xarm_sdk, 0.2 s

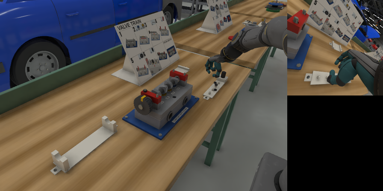R 466 -323 951, 0 0 -100, 84 -54 -1, 12, tips 14 22 91, 14 57 92, 5 36 62. Base. Camera 228 527 1388, 48 -68 -56, -80 -59 3
arm.set_servo_cartesian([466.2, -323.0, 950.6, -179.7, -0.1, 57.6])
arm.set_gripper_position(122)
arm.move_thumb(14.3, 22.5, 90.6)
arm.move_index(14.3, 56.7, 92.1)
arm.move_middle(5.5, 36.4, 62.4)
base.move(0.0, 0.0, 0.0)

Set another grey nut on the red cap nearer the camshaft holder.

arm.set_servo_cartesian([449.6, -364.3, 919.3, -180.1, -0.4, 64.9])
arm.move_thumb(14.4, 22.8, 90.6)
arm.move_middle(5.5, 36.3, 61.8)
